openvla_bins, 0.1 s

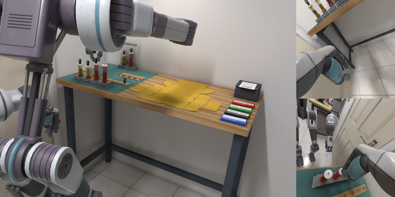R -292 -226 1438, -4 93 36, -89 14 -44, 0, tips 21 45 153, 25 70 155, 9 55 92. L -478 163 1278, -6 93 37, -19 35 -92, 20, tips 22 -38 153, 30 -78 154, 6 -78 154. Base. Camera 1333, 6 -93 -36

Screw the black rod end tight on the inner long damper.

128 128 128 126 158 139 0 128 126 129 127 130 129 128 128 128 128 128 128 128 128 128 43 128 128 128 128 128 128 128 128 128 128 128 128
